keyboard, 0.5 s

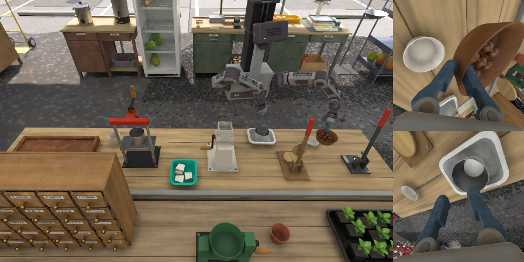R 463 1015 1207, 30 95 -9, -90 31 31, 26. L 925 1095 1172, -23 82 -53, -34 -58 -74, 4. Base. Camera 1247, 1 69 73, 100 -1 0

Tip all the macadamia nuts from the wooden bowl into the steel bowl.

L> d5 r9 w19 e3 x3
